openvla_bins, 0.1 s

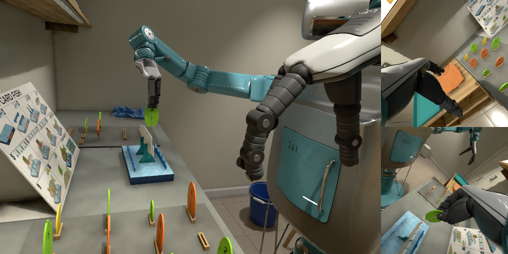R -120 -73 746, -7 97 23, 36 24 -90, 0, tips 14 38 125, 24 52 126, 6 54 126. L 109 29 231, -9 96 28, 95 1 31, 96, tips 15 12 123, 21 -106 124, 4 -106 125. Base. Camera 399, 9 -96 -28

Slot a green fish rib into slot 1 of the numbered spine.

128 131 130 128 128 128 0 128 128 128 128 128 128 128 128 128 128 128 128 128 128 128 255 128 128 128 128 128 128 128 128 128 128 128 128
